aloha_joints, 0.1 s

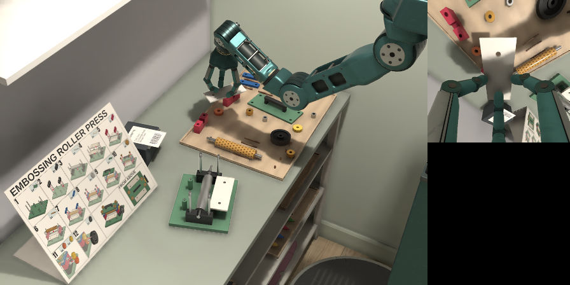R joints 3 41 81 -29 -98 -126, 611 -69 169, 6 10 -99, -42 91 7, 36, tips 0 -32 152, 29 17 153, -12 7 146. Torso joints 697. Base. Camera -133 1345 1303, 36 -67 -65, -88 -48 1
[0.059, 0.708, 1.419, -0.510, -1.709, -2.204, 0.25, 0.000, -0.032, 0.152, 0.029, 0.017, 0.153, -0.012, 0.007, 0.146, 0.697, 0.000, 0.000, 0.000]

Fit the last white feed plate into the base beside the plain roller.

[-0.052, 0.706, 1.425, -0.491, -1.695, -2.241, 0.15, 0.000, -0.018, 0.147, 0.011, 0.006, 0.146, -0.012, 0.007, 0.146, 0.697, 0.000, 0.000, 0.000]
